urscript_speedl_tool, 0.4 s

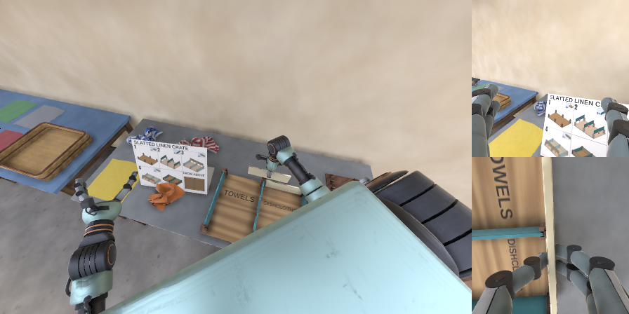R 176 732 413, 1 100 3, 27 -3 96, 1, tips 0 -9 145, 12 10 146, -12 10 147. L -420 469 237, -32 5 94, 94 17 31, 126, tips 0 75 145, 12 -74 147, -12 -74 147. Base. Head -25 55. Camera 903, 0 82 57, 100 0 0

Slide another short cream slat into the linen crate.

speedl(in_tool([0.208, -0.007, 0.017, 0.00, 0.00, 0.00]), a=5) # right
rq_move(255) # right
set_thumb([0.000, 0.000, 0.000]) # right
set_index([0.000, 0.000, 0.000]) # right
set_middle([0.000, 0.000, 0.000]) # right
speedl(in_tool([0.000, 0.000, 0.000, 0.00, 0.00, 0.00]), a=5) # left
rq_move(0) # left
set_thumb([0.000, 0.000, 0.000]) # left
set_index([0.000, 0.000, 0.000]) # left
set_middle([0.000, 0.000, 0.000]) # left
set_base([0.000, 0.000, 0.000])
set_head([0.00, 0.00])
